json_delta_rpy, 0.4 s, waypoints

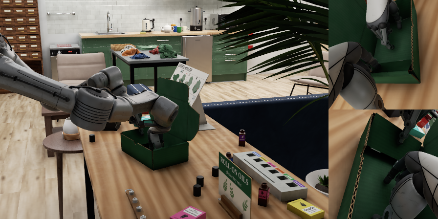R 673 -63 15, 1 0 -100, 1 100 0, 42, tips 12 10 130, 16 91 132, 7 47 80, -11 44 71. L 606 99 74, -6 6 -100, -75 65 9, 72, tips 9 10 133, 15 -111 134, 6 -47 80, -11 -44 71. Base. Camera 330 -1430 571, 26 93 -26, 96 -27 -1

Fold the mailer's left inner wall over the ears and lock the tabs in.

{"right": {"position": {"x": -2.0, "y": -2.0, "z": -17.8}, "rotation": {"roll": -0.3, "pitch": 0.7, "yaw": 0.0}, "grip": 0.40, "thumb": {"thumb_x": -0.1, "thumb_y": 0.7, "thumb_z": 0.1}, "index": {"index_x": 1.0, "index_y": -1.0, "index_z": 1.0}, "middle": {"middle_x": 0.0, "middle_y": 0.0, "middle_z": 0.1}, "ring": {"ring_x": 0.0, "ring_y": 0.1, "ring_z": 0.4}}, "left": {"position": {"x": 6.9, "y": 16.1, "z": -7.3}, "rotation": {"roll": -1.8, "pitch": -1.6, "yaw": -17.1}, "grip": 0.56, "thumb": {"thumb_x": 0.0, "thumb_y": 0.9, "thumb_z": 0.3}, "index": {"index_x": 0.7, "index_y": 13.3, "index_z": 2.7}, "middle": {"middle_x": -0.2, "middle_y": 0.1, "middle_z": -0.2}, "ring": {"ring_x": 0.0, "ring_y": -0.1, "ring_z": 0.0}}, "base": {"forward": 0.0, "left": -0.1, "turn_left": 0.0}}
